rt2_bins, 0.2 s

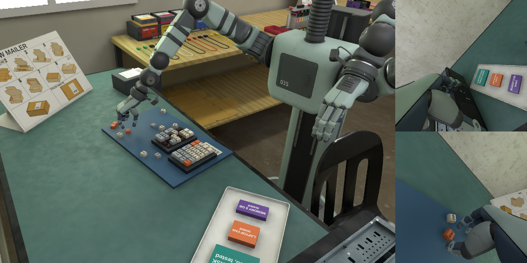R 569 -397 43, -1 -1 -100, 92 -40 -1, 17, tips 12 19 104, 13 60 105, 5 36 62, -8 34 56. L 440 280 309, 0 0 -100, -100 0 0, 81, tips 13 10 103, 18 -89 104, 3 -89 105, -11 -90 102. Base. Camera 1069 532 686, -57 -62 -55, -74 67 2

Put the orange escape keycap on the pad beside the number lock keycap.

0 129 127 123 128 128 128 201 128 128 128 128 128 128 128 128 128 128 128 128 128 128 128 128 128 128 0 128 128 128 128 128 128 128 128 128 128 128 128 128 128 128
